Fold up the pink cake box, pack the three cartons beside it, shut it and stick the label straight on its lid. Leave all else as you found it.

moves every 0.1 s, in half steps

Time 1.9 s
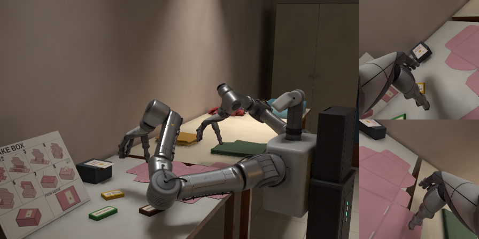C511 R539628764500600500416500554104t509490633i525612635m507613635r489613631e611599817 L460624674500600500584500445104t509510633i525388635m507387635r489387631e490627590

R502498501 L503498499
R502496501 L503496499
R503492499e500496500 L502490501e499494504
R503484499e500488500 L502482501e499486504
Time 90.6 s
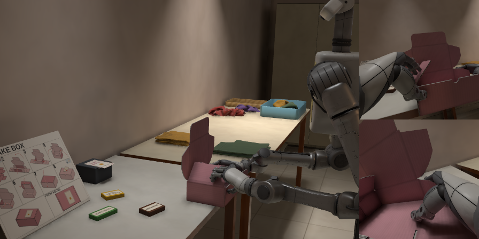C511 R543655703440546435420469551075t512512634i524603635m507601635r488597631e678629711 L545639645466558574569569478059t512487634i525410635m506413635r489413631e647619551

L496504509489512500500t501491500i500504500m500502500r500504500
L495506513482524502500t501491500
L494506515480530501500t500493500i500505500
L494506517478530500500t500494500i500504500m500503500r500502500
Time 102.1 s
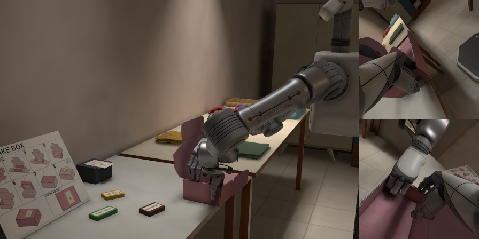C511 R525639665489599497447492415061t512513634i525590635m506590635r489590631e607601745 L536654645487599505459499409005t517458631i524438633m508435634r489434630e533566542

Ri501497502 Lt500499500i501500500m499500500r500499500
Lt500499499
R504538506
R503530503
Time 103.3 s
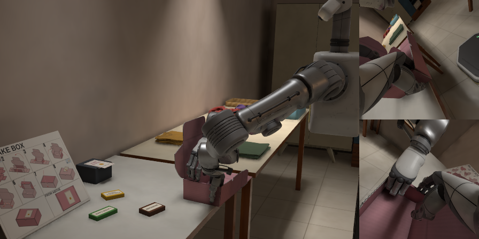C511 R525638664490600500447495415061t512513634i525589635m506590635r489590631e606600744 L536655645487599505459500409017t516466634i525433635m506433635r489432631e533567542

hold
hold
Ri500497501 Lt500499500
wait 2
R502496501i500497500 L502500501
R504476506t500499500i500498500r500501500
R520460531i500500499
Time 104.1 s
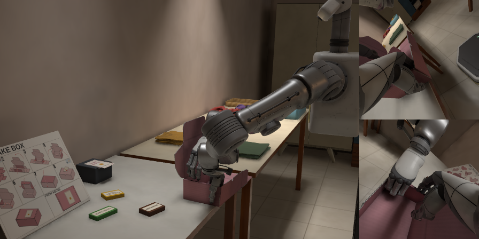C511 R525637665492600502447497415059t512513634i525586636m506590635r489590631e605599745 L536655645488599505459500409017t516466634i525433635m506433635r489432631e534567542

R543460566i500503500m500501500 L504496500
R559478582501502503500t500497500i500506500m500503500r500503500
R562494585t500499500i500503500m500501500r500501500 L503498503t500502500i500499501m500498500r500498500
R562502585501502503500t499496500i500504500m500504500r500503500 L497500507498502499500t500503500i500498501m500497500
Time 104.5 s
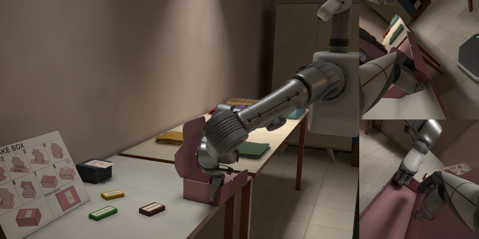C511 R534632678490599503446497416064t512511634i525591636m506591635r489592631e616596758 L537655645487599505459500409017t516466634i525432635m506433635r489432631e534567542

R560504585t500498500i500501500m500501500r500501500 L491502512498504499500t500501500m500499500
R562504585500502500500t499495500i500504500m500504500r500504500 L488500515496506499500t499503500i500496500m500496500r500496500
R562504584499504502500t500498500i500502500m500502500r500502500 L489500513496506499500t500501500i500499500m500499500r500499500
R560504585501504503500t499496500i500505500m500505500r500505500 L491500514496504500500t499504500i500497500m500496500r500497500
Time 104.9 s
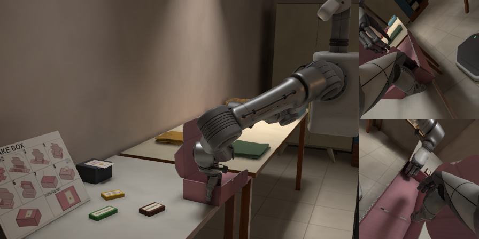C511 R548632698488599503444496417072t511507634i525595636m506595635r488595631e635592771 L534655648489599504455498410025t515469634i525429636m506429635r488428631e530564547

R557506586501504503500t500498500i500502500m500502500r500502500 L492500514496504500500t500501500i500500499m500499500r500500501
R548512587t499496500i500505500m500504500r500505500 L490500515496504499500t499504500i500496500m500497500r500496500
R539520590501502503500t500498500i500502500m500502500r500502500 L490500515496504499500t500501500i500499500m500500499r500499500
R534524592501504503500t499495500i500505500m500505500r500505500 L490500515496504499500t499503500i500496500m500497500r500496500
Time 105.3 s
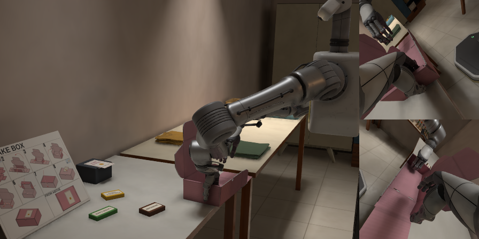C511 R558635717486599504443495418080t511503634i525599636m507599635r488600631e654583781 L532655651489599501453496412030t515472634i525426636m506427635r488426631e526562553

R532524591501504503500t500498500i500502500m500502500r500502500 L489502513496502499500t500501500i500499500m500499500r500499500
R520528587501504503500t499495500i500505500m500505500r500505500e543468516 L489502513495500496500t499504500i500496500m500496501r500496500
R503534582501504503500t500498500i500502500m500503500r500502500 L491504512495500496500t500501500i500499500m500499500r500499500
R477544572501504503500t499495500i500505500m500506500r500505500 L491508512496500499500t499503500i500497500m500496500r500497500
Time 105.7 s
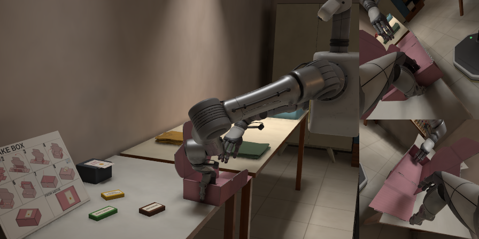C511 R562641737484599504441494420090t510498634i525604636m507604635r488604631e664576785 L529656654492600498452494413036t514476635i525423636m506424636r488422631e524561558

R456550560500504504500t500497500i500502500m500503500r500503500 L492512510496498499500t500500499i499500500m500499500r501500500
R448544529502504505500t499495500i500505500m500505500r500505500 L496520505t500503500i500496500m500496500r500497500
R455534500t499494499i500506499m500506500r500506500 L500526500t499507500i500493500m500494500r500494500
R482520469504496506500 L501526496499500502500t499508500i499488501m500493500r500492500
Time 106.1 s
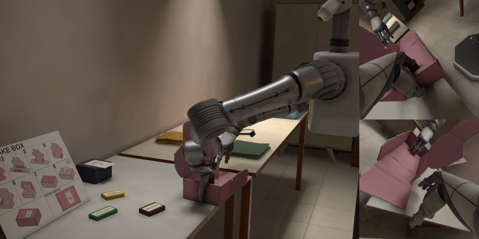C511 R552651744481598505439493421103t509492634i525611635m507610635r488610632e657580782 L529658656493600497452494412041t513480634i525425634m506421635r489419631e523562561

R508510450509488510500 Lt499507499i499486501m500492500
R527502440511484515500 Lt499505499i499483502m500491501
R534498440512482519500 Lt500501500i500481503m500491502
R531502435512486519500 Lt500498500i500480502m500491502
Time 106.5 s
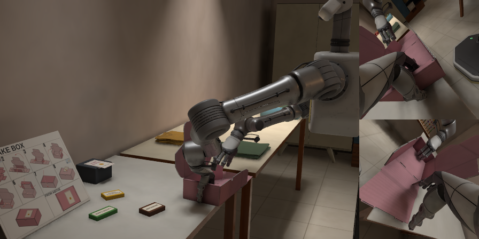C511 R556652733471595510448493415104t509490633i525612635m507613635r488613632e662585779 L529658656493600498452495412051t512487634i524424633m506417634r489414631e523562561

R524508430509492516500 L499522497i500478502m500491502
R515512427505498510500 Lt500498500i500477502
R505516429 Li500475502m500491502
R486516435 Li500474502m501491503
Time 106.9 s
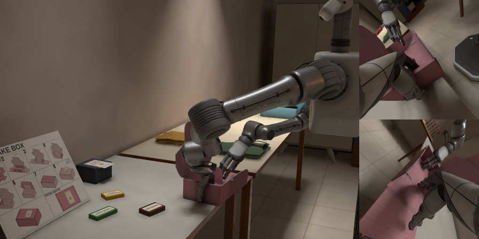C511 R559654718463592513451493413104t509490633i525613635m506612636r488613632e666598770 L528658656494600498452495412050t513485634i525422633m506415634r489414631e523562561

R466512444 Li500472502
R453506461
R448502478 Li500477500
R454498491r500502499 Lm500498501
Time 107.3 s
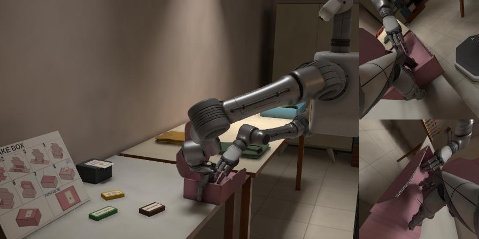C511 R550656709463592513451493413104t509490633i525613635m507613635r489612632e657605764 L528658657494600499452497412062t513485634i524406636m507408636r489414631e523562562

R466498500 Li501489499m499501501
R481498504 Li501496499m499503501
R493500502r500502500 Li502498500m499504501
Re500504496 Li502501500m499505501
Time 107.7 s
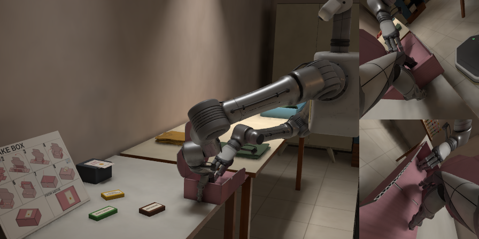C511 R546656709463592513452493413104t509490633i525613635m507613635r489613631e652605764 L528658657494600501452498412064t513485634i524402635m507408636r489414631e523562561

Li502503500m499506500
Li502505500m499506500
Li503506501m499507500
Rr499500500 Li503508501
